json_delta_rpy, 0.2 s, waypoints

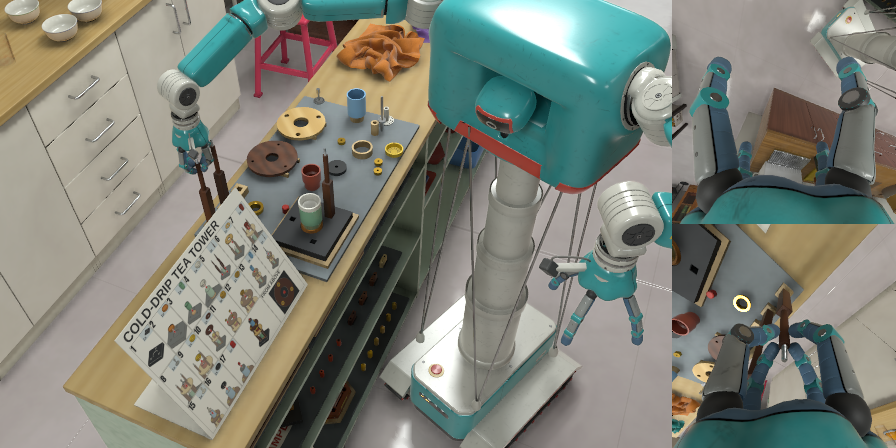R 542 -520 1028, 0 0 -100, 28 -96 0, 19, tips 0 -16 123, 16 0 123, 0 16 123, -16 0 123. L 405 399 1213, 0 0 -100, 0 -100 0, 126, tips 0 73 123, 73 0 123, 0 -73 123, -73 0 123. Base. Camera 1105 620 2118, -44 -52 -73, -73 69 -5

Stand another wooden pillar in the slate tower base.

{"right": {"position": {"x": 0.1, "y": -0.1, "z": 0.0}, "grip": 0.08, "thumb": {"thumb_x": 0.0, "thumb_y": 3.8, "thumb_z": 0.0}, "index": {"index_x": -5.0, "index_y": 0.0, "index_z": 0.0}, "middle": {"middle_x": 0.0, "middle_y": -5.0, "middle_z": 0.0}, "ring": {"ring_x": 5.0, "ring_y": 0.0, "ring_z": 0.0}}, "left": {"position": {"x": 0.1, "y": -0.1, "z": -0.1}}}
